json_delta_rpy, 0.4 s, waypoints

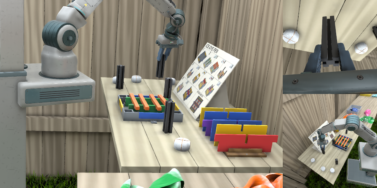R 615 78 173, -3 38 -93, -100 -7 0, 27. Base. Camera -481 -1554 544, 50 82 -28, 86 -50 8

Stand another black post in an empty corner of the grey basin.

{"arm": {"position": {"x": -114.9, "y": -60.8, "z": 7.0}, "rotation": {"roll": -0.1, "pitch": 0.4, "yaw": 29.6}, "grip": 0.16}}
